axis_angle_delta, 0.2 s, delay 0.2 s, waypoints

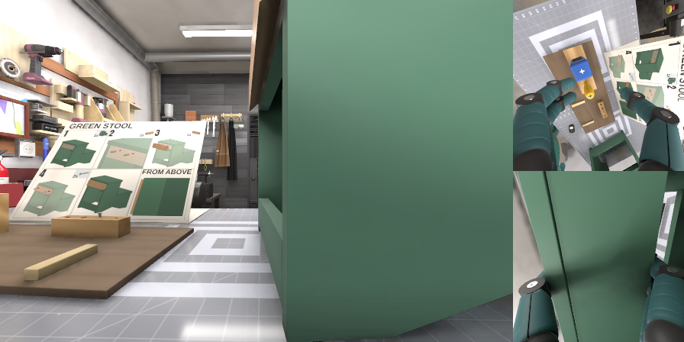R 532 23 1232, -36 93 -1, 0 -1 -100, 95, tips 0 -58 149, 12 48 146, -12 59 149. L 290 713 1282, 23 7 -97, 97 1 23, 66, tips 0 42 146, 12 -41 147, -12 -41 147. Base. Head 25 0. Camera 188 39 1080, 91 42 0, 42 -91 0

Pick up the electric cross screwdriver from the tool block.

right position: 0.2 -0.4 0.2; rotation: 0.96 0.27 -0.13 0.3; gripper: 8.0; thumb: 0.0 3.2 0.1; index: 0.0 -2.6 0.0; middle: 0.0 -2.4 0.3
left position: -1.9 1.2 -3.1; rotation: 0.03 0.40 0.92 16.0; gripper: 6.6; thumb: 0.0 0.0 0.0; index: 0.0 0.0 0.1; middle: 0.0 -0.1 0.0
base: 0.0 0.0 0.0
head: -0.1 0.0
